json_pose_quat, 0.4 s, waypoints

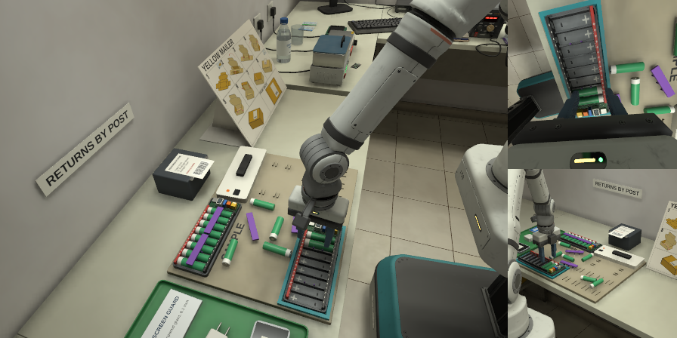R 515 211 811, 0 0 -100, 98 -20 0, 50. Base. Camera 515 664 1408, 20 -72 -66, -97 -23 -5
{"arm": {"position": [0.515, 0.211, 0.811], "rotation": [0.000, -0.775, -0.632, 0.000], "gripper": 0.050}, "base": [0.000, 0.000, 0.000]}

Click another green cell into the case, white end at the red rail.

{"arm": {"position": [0.597, 0.234, 0.814], "rotation": [0.000, -0.932, -0.363, 0.001], "gripper": 0.073}}
